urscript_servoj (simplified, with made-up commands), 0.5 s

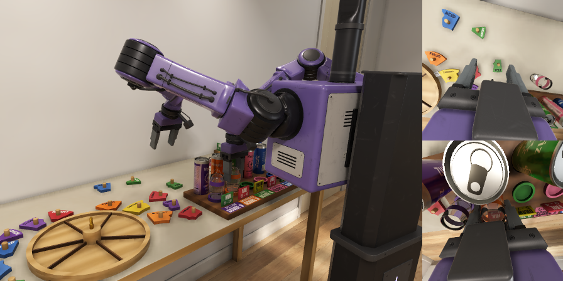R joints 119 -10 58 97 -42 -63 90, 359 107 84, 0 0 -100, 25 -97 0, 51. L joints 134 56 41 111 67 73 -135, 547 301 176, 36 9 -93, 26 -97 0, 68. Torso joints 679. Base. Camera -474 677 466, 84 -48 -25, -49 -87 4
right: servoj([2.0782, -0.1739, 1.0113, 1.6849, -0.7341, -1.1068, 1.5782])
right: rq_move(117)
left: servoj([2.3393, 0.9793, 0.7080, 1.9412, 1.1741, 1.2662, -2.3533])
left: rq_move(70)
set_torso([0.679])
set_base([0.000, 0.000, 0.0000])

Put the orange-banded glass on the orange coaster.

right: servoj([2.0682, -0.1817, 1.0005, 1.6796, -0.7449, -1.0920, 1.5754])
right: rq_move(132)
